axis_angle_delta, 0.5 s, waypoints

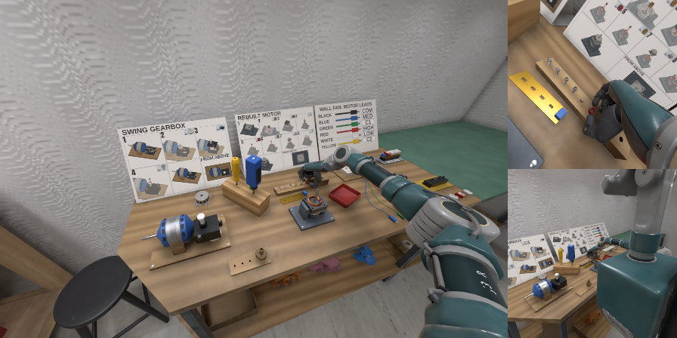R 679 -346 854, -1 11 -99, 87 49 4, 10, tips 18 29 106, 18 65 108, 6 43 74, -10 40 66, -22 39 59. Base. Head -9 36. Camera 139 -18 1363, 80 -12 -59, -16 -99 0

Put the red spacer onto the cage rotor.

position: 0.0 0.1 -0.1; rotation: 0.48 0.07 0.87 0.1; gripper: 0.3; thumb: 0.0 0.4 0.0; index: 0.0 -0.6 -0.1; middle: 0.0 0.0 -0.1; ring: 0.0 0.0 0.0; little: 0.0 0.0 -0.1
base: 0.0 0.0 0.0
